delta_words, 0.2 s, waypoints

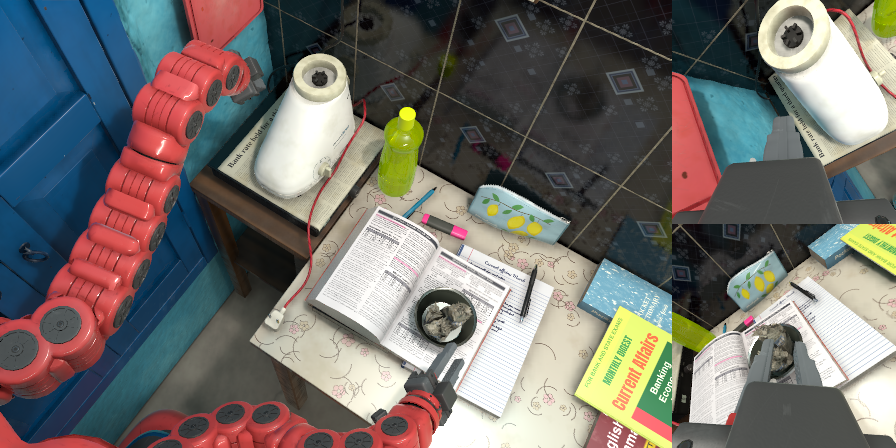R 212 1070 258, 50 52 69, 44 53 -72, 21. L -138 935 737, 20 83 52, 44 40 -80, 0. Camera 1250, 1 90 43, 100 -1 0

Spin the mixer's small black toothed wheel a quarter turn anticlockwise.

R right 0 tipaway 0 L right 33 down 5 away 14 tipaway 8 cw 8 tipright 1 open 1
